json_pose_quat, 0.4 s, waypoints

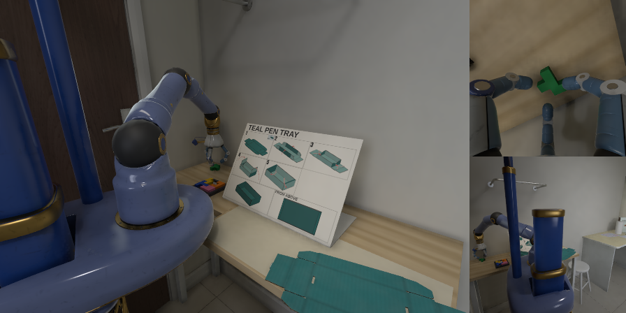R 463 453 35, 0 0 -100, 76 65 0, 49, tips 0 -33 135, 28 16 135, -28 16 135. Base. Camera -27 -556 439, 49 81 -32, 85 -52 -3
{"arm": {"position": [0.463, 0.453, 0.035], "rotation": [0.002, 0.420, 0.908, 0.000], "gripper": 0.049, "thumb": [0.000, -0.033, 0.135], "index": [0.028, 0.016, 0.135], "middle": [-0.028, 0.016, 0.135]}, "base": [0.000, 0.000, 0.000]}

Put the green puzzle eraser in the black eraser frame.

{"arm": {"position": [0.463, 0.455, 0.034], "rotation": [0.002, 0.420, 0.908, 0.001], "gripper": 0.048, "thumb": [0.000, -0.032, 0.133], "index": [0.027, 0.016, 0.133], "middle": [-0.028, 0.016, 0.133]}}
